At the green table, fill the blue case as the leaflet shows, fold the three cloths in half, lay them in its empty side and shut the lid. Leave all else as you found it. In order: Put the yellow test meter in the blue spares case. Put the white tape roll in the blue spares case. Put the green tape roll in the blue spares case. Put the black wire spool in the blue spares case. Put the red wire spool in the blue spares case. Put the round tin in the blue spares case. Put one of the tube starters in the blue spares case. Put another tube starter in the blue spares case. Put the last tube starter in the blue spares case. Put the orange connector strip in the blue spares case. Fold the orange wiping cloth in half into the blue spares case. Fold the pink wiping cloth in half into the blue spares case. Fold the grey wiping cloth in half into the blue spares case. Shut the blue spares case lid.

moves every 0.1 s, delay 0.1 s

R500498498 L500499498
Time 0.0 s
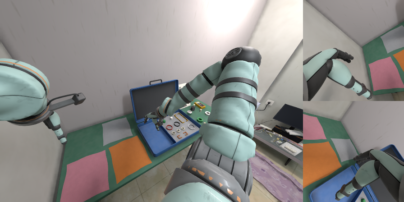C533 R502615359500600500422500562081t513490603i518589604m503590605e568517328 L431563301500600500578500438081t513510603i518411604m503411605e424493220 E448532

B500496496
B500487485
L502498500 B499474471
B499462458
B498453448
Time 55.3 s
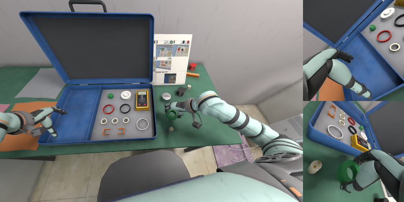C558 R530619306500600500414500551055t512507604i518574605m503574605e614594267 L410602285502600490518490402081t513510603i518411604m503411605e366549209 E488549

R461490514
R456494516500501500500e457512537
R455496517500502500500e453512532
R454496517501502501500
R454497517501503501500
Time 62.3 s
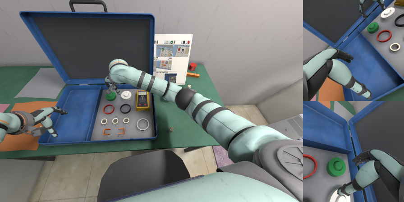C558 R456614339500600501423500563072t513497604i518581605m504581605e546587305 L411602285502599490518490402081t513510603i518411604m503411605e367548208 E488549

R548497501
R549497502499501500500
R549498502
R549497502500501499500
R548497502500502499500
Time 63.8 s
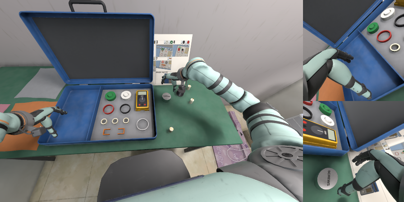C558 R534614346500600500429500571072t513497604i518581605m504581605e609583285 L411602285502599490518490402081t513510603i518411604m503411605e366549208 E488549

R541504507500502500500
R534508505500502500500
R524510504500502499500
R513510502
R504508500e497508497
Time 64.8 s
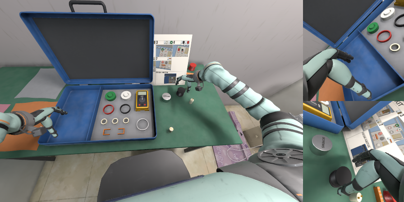C558 R552621350500600500432500573072t513497604i518581605m504581605e615583277 L410602285502599490518490402081t513510603i518411604m503411605e366549208 E488549

hold
hold
R499499499
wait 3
R500502499
R501507499
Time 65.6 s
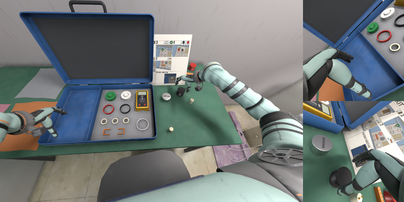C558 R552621350500600500432500573072t513497604i518581605m504581605e615583277 L410602285502599490518490402081t513510603i518411604m503411605e366549208 E488549

R501514498
R501518498
R500515499
R500509499
R500504498
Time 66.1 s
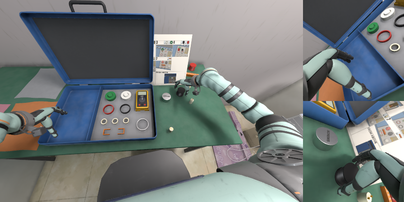C558 R552629350500600500432500573072t513497604i518581605m504581605e613587276 L410602285502599490518490402081t513510603i518411604m503411605e366549208 E488549

hold
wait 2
Rt500505500i500495500m500495500
hold
Rt500505500i500495500m500495500
Rt500504500i500495500m500495500
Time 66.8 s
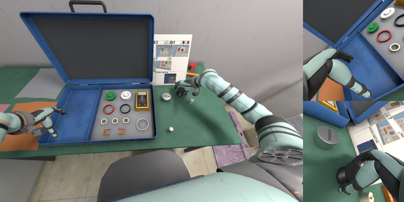C558 R552630350500600500432500573062t513502605i518577605m504577605e613588275 L410602285502599490518490402081t513510603i518411604m503411605e366549208 E488549

Rt500505500i500495500m500495500
Ri500495500m500495500
Rt500504500i500495500m500495500
Rt500504500i500495500m500495500
Rt500504500i500495500m500495500
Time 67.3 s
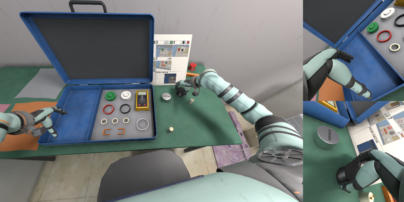C558 R552630350500600500432500573049t513507605i518569605m504569605e613588275 L410602285502599490518490402081t513510603i518411604m503411605e366549208 E488549

Rt500504500i500495500m500495500
Rt500504500i500495500m500495500
Rt500504500i500495500m500495500
Rt500499500i500495500m500499500
Rt500505499i500498499m500499499
Rt501513499i500494499m500497499
Rt501521497i499490498m500494498
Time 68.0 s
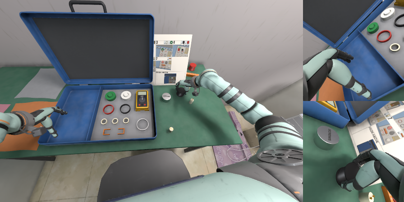C558 R552630350500600500432500573040t513511604i518563605m504564605e613588275 L410602285502599490518490402081t513510603i518411604m503411605e366549208 E488549

Ri499489498
Rt501520496i499487497m500491498
Ri500486497
hold
hold
R501493499
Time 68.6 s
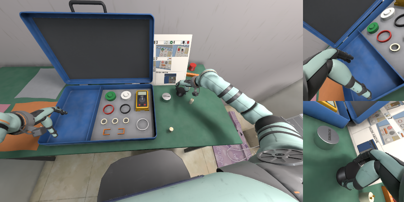C558 R552630350500600500432500573038t513513605i518562605m503563605e613588275 L410602285502599490518490402081t513510603i518411604m503411605e366549208 E488549

R501486499501501500500
R500476498
R498468497
R492469495
R483474492
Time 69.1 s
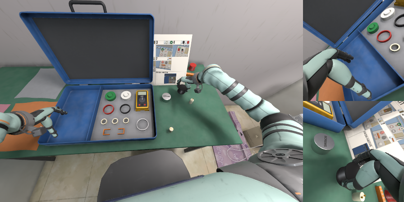C558 R551619349500600501433500574038t513512605i518562605m503563605e616581278 L410602285502599490518490402081t513510603i518411604m503411605e366549208 E488549

R472482489
R463490486e485508514
R458495484
R455497482
R454498482500500501500
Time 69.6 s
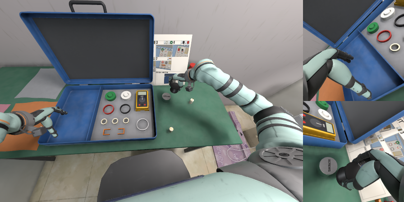C558 R533613342500600500433500574038t513512605i518562605m503563605e607584286 L411602285502599490518490402081t513510603i518411604m503411605e366549208 E488549

R454498482
R454498482
R454498482e463514517
R454498482
R454498482
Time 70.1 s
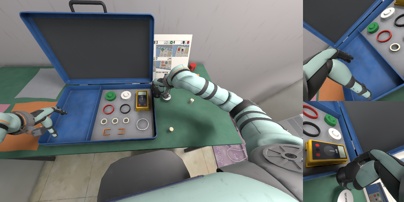C558 R507613333500600501433500574038t513512605i518562605m503563605e588591296 L411602285502599490518490402081t513510603i518411604m503411605e366549208 E488549

R455497482
R455498482
R455499483
R456500483
R460503484
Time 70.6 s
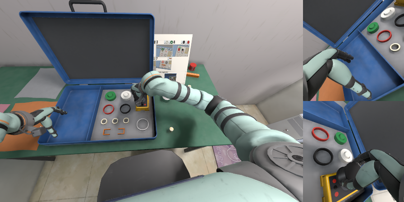C558 R481613323500600500433500574038t513512605i518562605m503563605e565593301 L411602285502599490518490402081t513510603i518411604m503411605e366548208 E488549

R466507487
R476513490
R486515493
R494513497
R499508499
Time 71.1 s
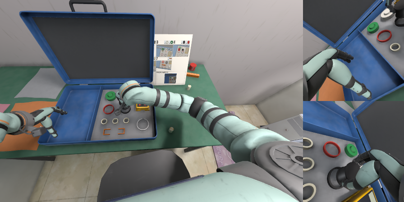C558 R466619318500600500433500574038t513512605i518562605m503563605e554596299 L411602285502599490518490402081t513510603i518411604m503411605e367548208 E488549

R501504499
hold
hold
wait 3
R502497499
hold
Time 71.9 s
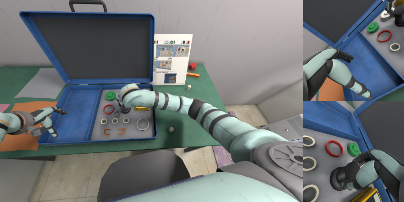C558 R466622318500600500433499574038t513512605i518562605m503563605e554597299 L411602285502599490518490402081t513510603i518411604m503411605e367549208 E488549

hold
hold
R502499499
R502501499
R501502498
R501503498
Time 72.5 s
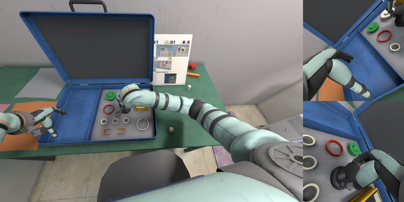C558 R466622318500600501433499574038t513512605i518562605m503563605e555597298 L411602285502599490518490402081t513510603i518411604m503411605e367549208 E488549

R501503499
R502503499
R502504499
R501504500
R501504499
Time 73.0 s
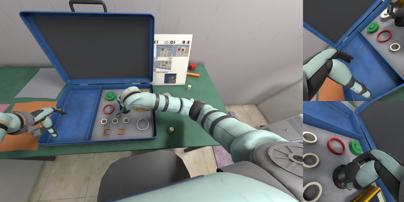C558 R466625318500600501433499574038t513512605i518562605m503563605e555598298 L411602285502599490518490402081t513510603i518411604m503411605e367549208 E488549

R501503499
R501502499
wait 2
Rt500513498i499492499m501495499
Rt500503500i500498500m500499500
Rt500499500i500501500m500501500
Rt500499500i500501500m500501500
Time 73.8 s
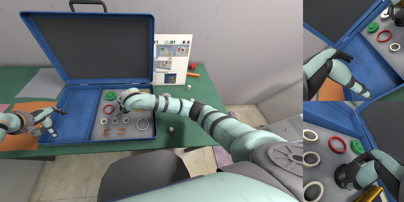C558 R466627318500600500433499574042t513510605i518564605m503565605e555599297 L411602285502599490518490402081t513510603i518411604m503411605e367549208 E488549

Rt500498500i500502500m500502500
Rt500498500i500502500m500502500
R501499500t500494500i500508500m500507500
Rt500489500i500513500m500512500
Ri499513500m500512500
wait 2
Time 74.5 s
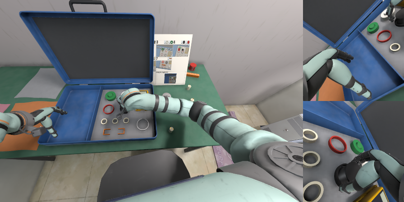C558 R466627318500600500433499574065t512500605i518578606m503577606e555599297 L411602285502599490518490402081t513510603i518411604m503411605e367549208 E488549

hold
R501497499
R501494499
R501489499
R501482499
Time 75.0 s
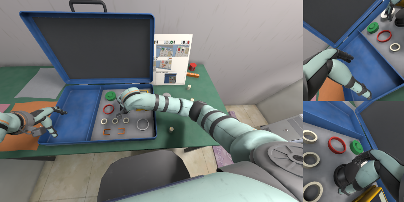C558 R466625318500600501433499574068t512498605i518580606m503579605e555598298 L411602285502599490518490402081t513510603i518411604m503411605e367549208 E488549

R501476499
R501474499
R501476499
R501482499
R501489500
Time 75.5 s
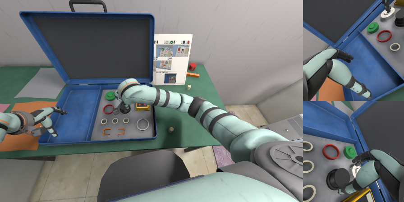C558 R466613318500600501433499574068t512498605i518580606m503579605e553594301 L411602285502599490518490402081t513510603i518411604m503411605e367549208 E488549

hold
R501498499
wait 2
B500498502
B500490513
B501478531
